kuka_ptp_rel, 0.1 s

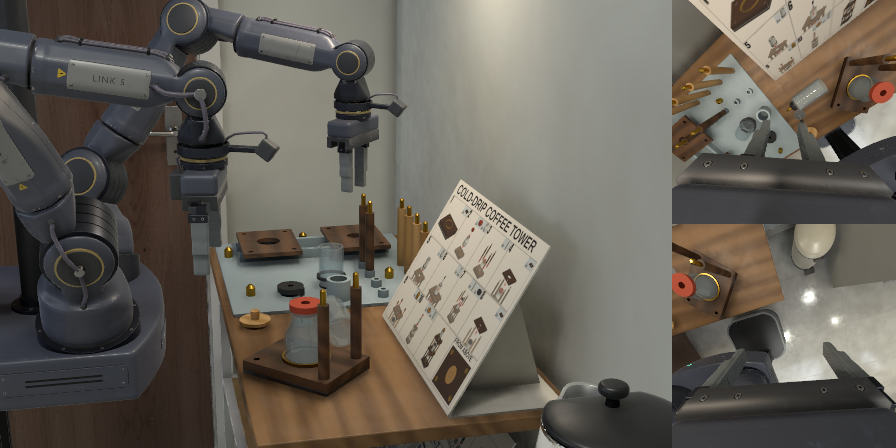R joints -2 -22 -10 119 -24 80 7, 241 -335 293, 0 0 -100, -20 -98 0, 110. L joints -19 38 2 70 -20 79 -16, 535 92 270, 0 -1 -100, -66 -75 0, 39. Torso joints 505. Base. Camera 172 -1631 712, 18 94 -28, 98 -19 -1

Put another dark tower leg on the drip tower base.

L: PTP_REL {A1 2.40, A2 0.21, A3 -0.37, A4 -1.61, A5 -0.01, A6 0.44, A7 -3.02}
